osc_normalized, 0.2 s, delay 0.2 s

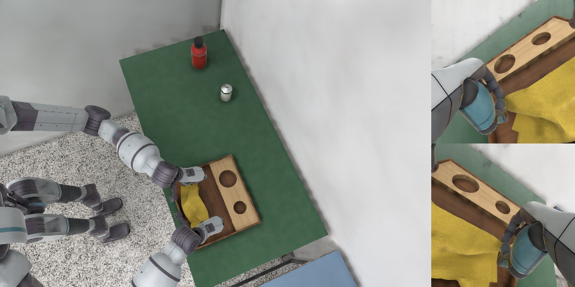R 632 -366 63, -2 -1 -100, 100 -2 -2, 0, tips 25 51 132, 29 69 134, 8 56 79. L 638 -143 61, -2 1 -100, -100 2 2, 0, tips 24 -52 132, 27 -70 134, 9 -56 78. Base. Camera 577 -435 1387, 16 31 -94, 92 -38 4

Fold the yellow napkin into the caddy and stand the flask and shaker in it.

[0.115, -0.004, -0.062, 0.000, 0.000, 0.000, 1.00, 0.000, 0.000, 0.000, 0.000, 0.000, 0.000, 0.000, 0.000, 0.000, 0.113, -0.002, -0.058, 0.000, 0.000, 0.000, 1.00, 0.000, 0.000, 0.000, 0.000, 0.000, 0.000, 0.000, 0.000, 0.000, 0.000, 0.000, 0.000]
